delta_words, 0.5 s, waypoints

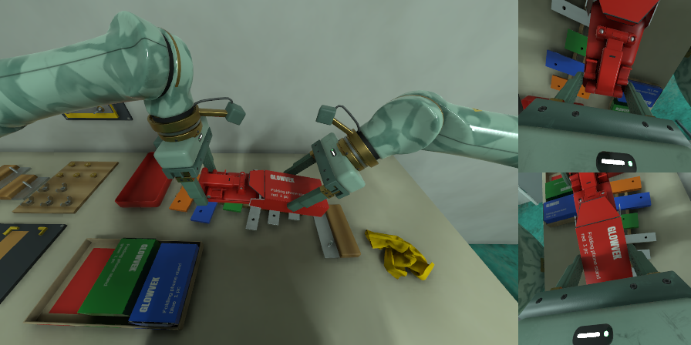R 69 276 231, -69 72 1, 2 1 100, 77. L -107 261 231, 9 100 0, -1 1 -100, 73. Base. Camera 1238, 0 71 71, 100 0 0

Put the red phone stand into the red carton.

R right 0 close 5 L right 42 down 8 tipleft 3 close 10 B500500500
